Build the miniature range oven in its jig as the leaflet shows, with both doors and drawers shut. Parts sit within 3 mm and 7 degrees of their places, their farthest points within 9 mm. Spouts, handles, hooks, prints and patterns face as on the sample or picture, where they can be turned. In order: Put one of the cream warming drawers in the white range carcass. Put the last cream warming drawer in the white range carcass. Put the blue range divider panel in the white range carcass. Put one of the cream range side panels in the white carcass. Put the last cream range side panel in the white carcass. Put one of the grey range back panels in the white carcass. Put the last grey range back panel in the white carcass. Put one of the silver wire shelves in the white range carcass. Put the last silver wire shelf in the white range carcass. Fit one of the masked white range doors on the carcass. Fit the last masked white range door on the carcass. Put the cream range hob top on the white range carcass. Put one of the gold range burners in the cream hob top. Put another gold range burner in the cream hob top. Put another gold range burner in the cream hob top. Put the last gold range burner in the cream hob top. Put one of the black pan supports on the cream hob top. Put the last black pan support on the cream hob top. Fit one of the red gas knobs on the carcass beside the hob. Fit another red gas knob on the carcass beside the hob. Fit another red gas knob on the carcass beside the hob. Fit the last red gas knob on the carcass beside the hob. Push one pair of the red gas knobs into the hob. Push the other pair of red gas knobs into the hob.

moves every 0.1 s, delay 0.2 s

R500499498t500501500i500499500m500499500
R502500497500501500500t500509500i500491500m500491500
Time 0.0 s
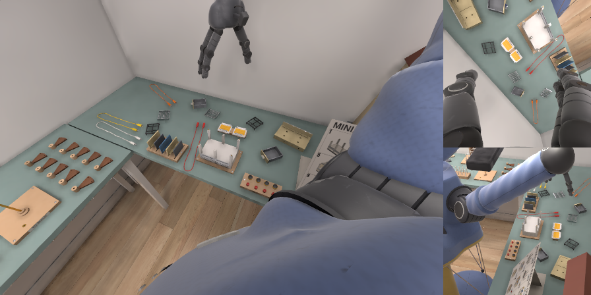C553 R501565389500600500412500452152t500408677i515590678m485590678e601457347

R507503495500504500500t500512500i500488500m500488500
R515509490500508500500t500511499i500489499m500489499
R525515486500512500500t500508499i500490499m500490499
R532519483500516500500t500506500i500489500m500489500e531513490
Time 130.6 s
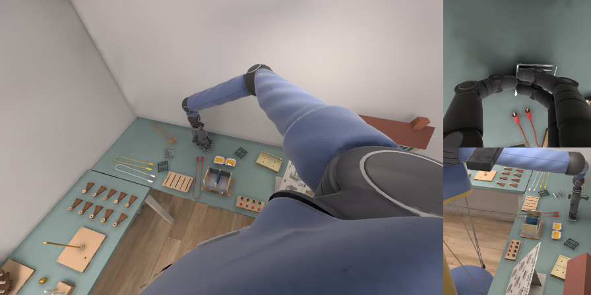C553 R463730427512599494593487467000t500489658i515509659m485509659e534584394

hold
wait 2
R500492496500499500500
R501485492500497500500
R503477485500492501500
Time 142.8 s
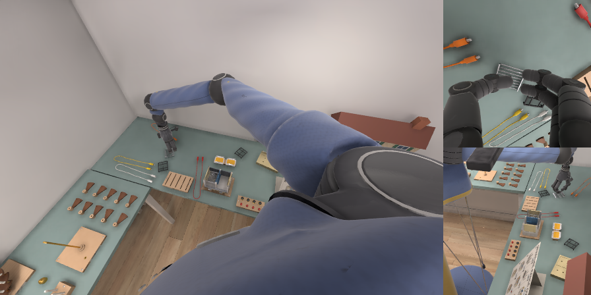C553 R409719414503599487545487412014t500481658i515518660m485517660e498590385

R490507508501510499500
R493506506500507499500
R494505503500505500500
R496503501501503500500
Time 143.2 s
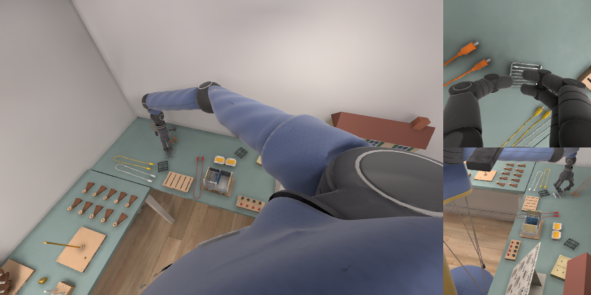C553 R403723419503599486526486405014t500481658i515518660m485517660e485594378

R498502500501502500500
hold
R500499498
hold
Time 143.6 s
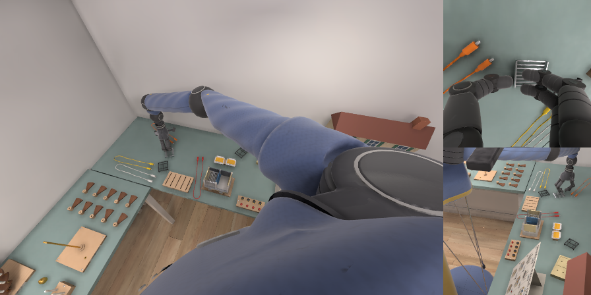C553 R401726421502599486521486403014t500481658i515518660m485517660e480596374

hold
R501499498
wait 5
R501498497
hold
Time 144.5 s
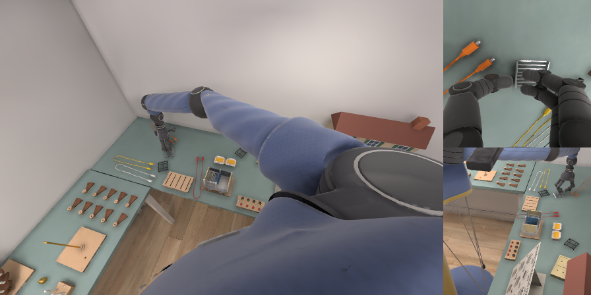C553 R401726421502599486521486403014t500481658i515518660m485517660e480596374

hold
hold
R501503497
R501507497
R501509497500501501500
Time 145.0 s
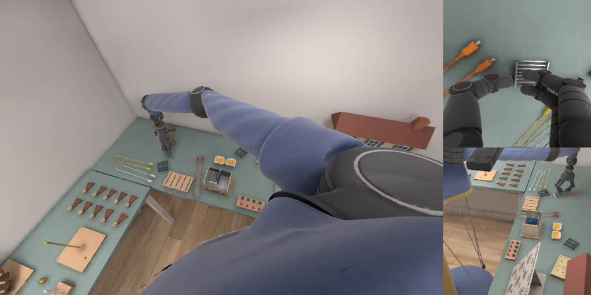C553 R401726421502599486521486403014t500481658i515518660m485517660e480596374

R501507498
R502507499
R501506498t500505500i500496500m500496500
R501504497t500506500i500495500m500495500
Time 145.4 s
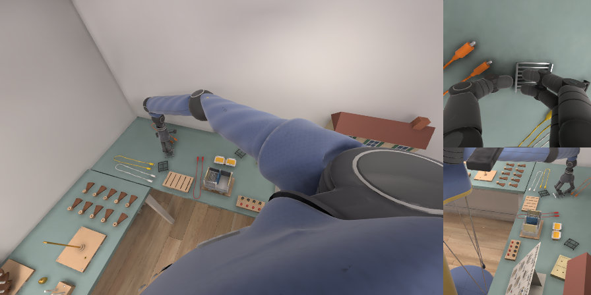C553 R401731421501599486520486403014t500481658i515518660m485517660e479599372

R500502497m500495500
Rt500504500i500495500m500495500
Ri500496500m500495500
Rt500503500i500496500m500495500
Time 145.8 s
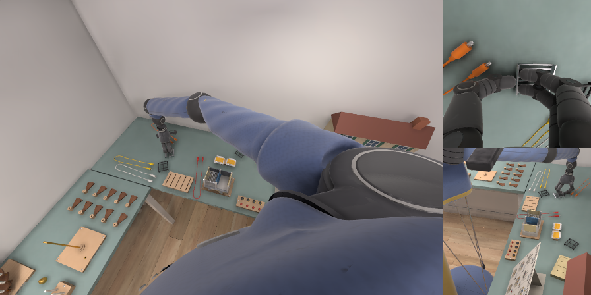C553 R401732421501599486520486403004t500487658i515513660m485513660e477600371

Rt500498500i500496500m500501500
Rt500502498i500499499m500499499
Rt500506496i500497498m500496498
Rt500509495i500496497m500493496
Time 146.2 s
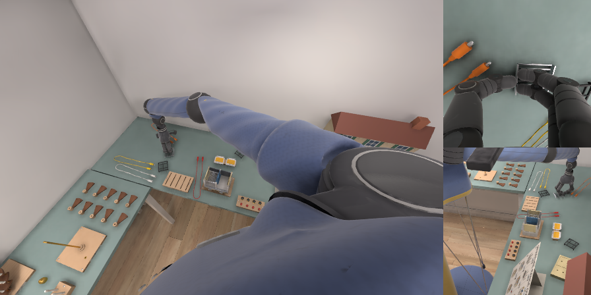C553 R401732421501599486520486403000t500487658i515509659m485510660e477600371

Rm500494497
R502496497i500495498
R502493497m500494498
R501492498i500494498
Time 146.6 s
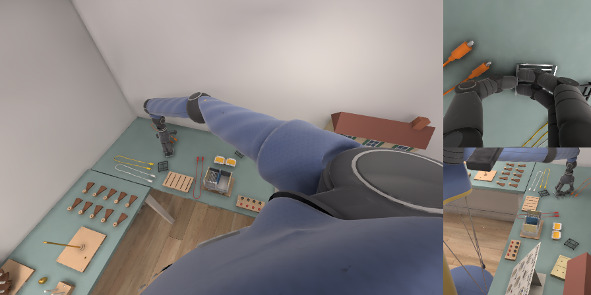C553 R401732421501599486520486403000t500489658i515509659m485509659e478600372

R501494498
R501496497
R501497497
hold
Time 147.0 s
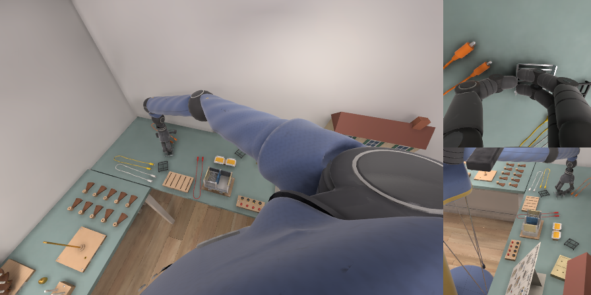C553 R401730421501599486520486403000t500489658i515509659m485509660e479598373

hold
hold
R503492496500498500500
R506485493500495500500
R512477489500491501500
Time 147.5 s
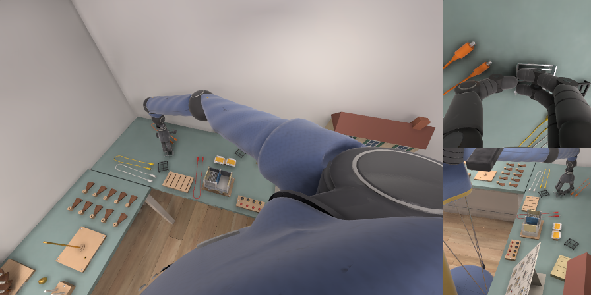C553 R402730421501599486520486403000t500489658i515509659m485509660e480598373

R518472484500487502500
R522472482501484502500
R523477480501482502500e534481519
R523481479500481502500e532484515
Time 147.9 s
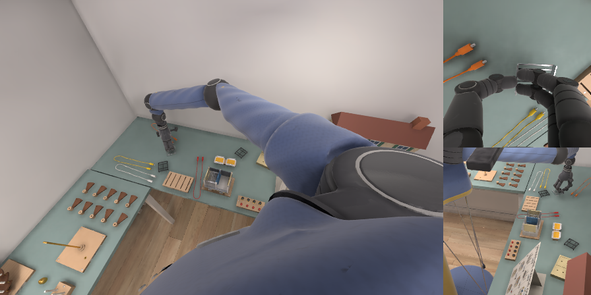C553 R409719415501599488539489408000t500489658i515509659m485509660e499591385

R522484479500481502500e530488512
R523486479500481502500
R524487480500482501500
R524487481500482501500
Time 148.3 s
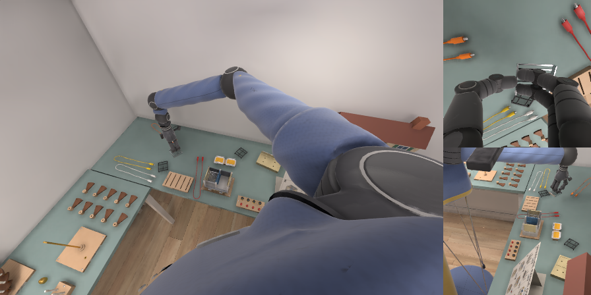C553 R419712406501600491564492423000t500489658i515509659m485509660e515583391

R523488479500482501500
R523489479500482501500
R523490480500481501500
R522490480500481501500
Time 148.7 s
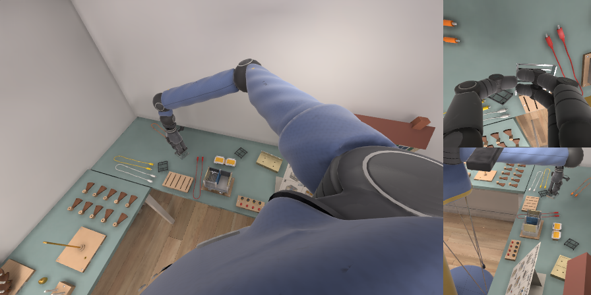C553 R429707398501600492582495443000t500489658i515509659m485509660e526578395

R522491480501482501500
R524491480501482501500
R523491480500482500500
R522492480500482500500e516490502
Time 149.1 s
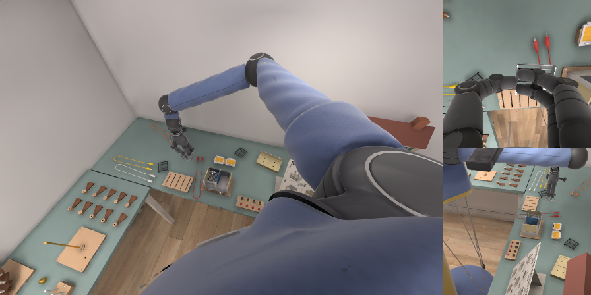C553 R439704389501600495595497469000t500489658i515509659m485509660e537574396

R523493480501482500500e517490502
R523493480501482500500e519491502
R523493479501481500500e517494501
R523493480501482500500e518492501
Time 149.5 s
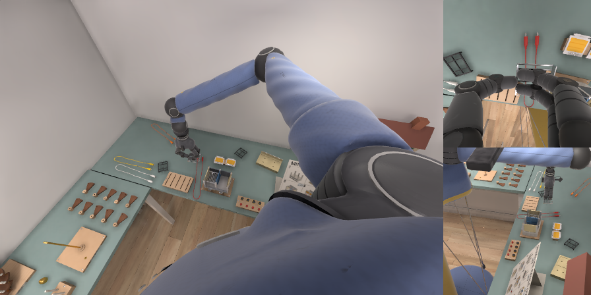C553 R449701381501600497600498496000t500489658i515509659m485509660e544570397

R523494480500482500500
R523495480500482500500
R522494480501482500500t500508496i500493497m500493497
R522495480501482500500
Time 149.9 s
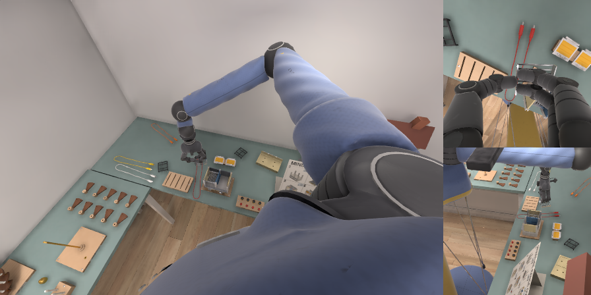C553 R459699373501600499597499524000t500489658i515509659m485509660e552566398

R523496480501481499500
R524496479501481499500
R523496480501482499500
R523497480501482499500e515496499
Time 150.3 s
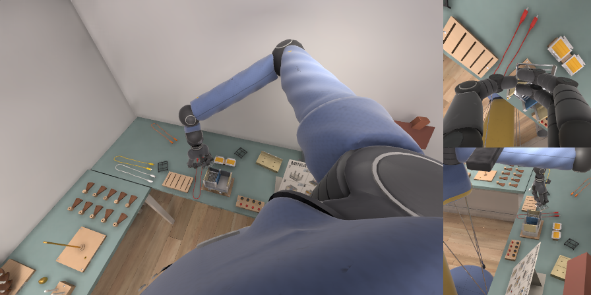C553 R469697365501600501587498550000t500489658i515509660m485509660e558565397

R523498479501482499500e514496499
R522498480501482499500e516498499
R522499480501482499500e516501498
R523500480501482499500e517501498
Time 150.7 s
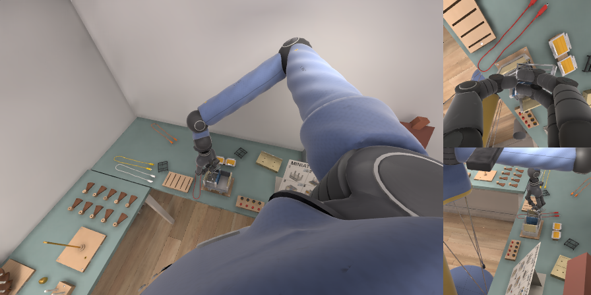C553 R479697356501600504570497572000t500489658i515509660m485509660e564563397

R523501480501482499500e515502497
R521503480501483499500e513502498
R519504482500484498500e511506497
R516506485500487498500e510508497
